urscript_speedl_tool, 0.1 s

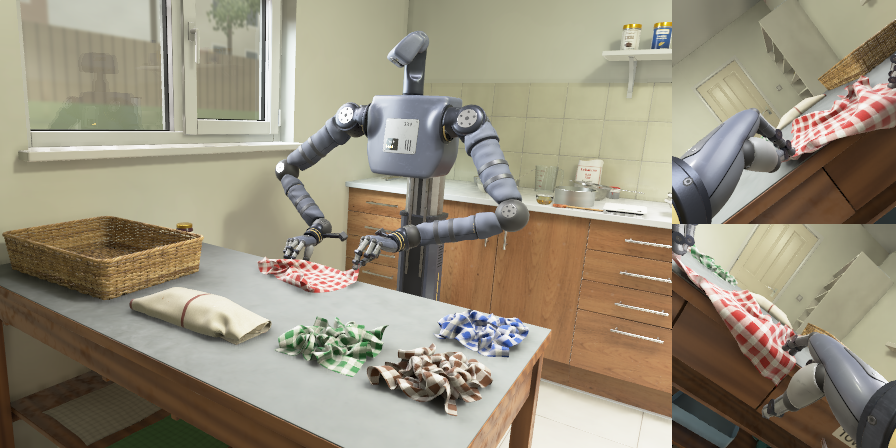R -112 483 1589, -27 80 -54, -36 -61 -71, 91, tips 15 -6 125, 24 100 125, 6 100 125, -10 40 66, -21 39 60. L 78 423 1435, -54 71 -45, 54 70 46, 0, tips 12 -45 122, 22 -42 123, 7 -53 128, -10 -43 56, -22 -42 51. Base. Camera 463, 1 21 98, 100 -4 0

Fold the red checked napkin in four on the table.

speedl(in_tool([0.000, 0.000, 0.000, 0.00, 0.00, 0.00]), a=5) # right
rq_move(16) # right
set_thumb([0.000, 0.000, 0.000]) # right
set_index([0.000, 0.000, 0.000]) # right
set_middle([0.000, 0.000, 0.000]) # right
set_ring([0.000, 0.000, 0.000]) # right
set_little([0.000, 0.000, 0.000]) # right
speedl(in_tool([0.000, 0.000, 0.000, 0.00, 0.00, 0.00]), a=5) # left
rq_move(255) # left
set_thumb([0.000, 0.000, 0.000]) # left
set_index([0.000, 0.000, 0.000]) # left
set_middle([0.000, 0.000, 0.000]) # left
set_ring([0.000, 0.000, 0.000]) # left
set_little([0.000, 0.000, 0.000]) # left
set_base([0.000, 0.000, 0.00])
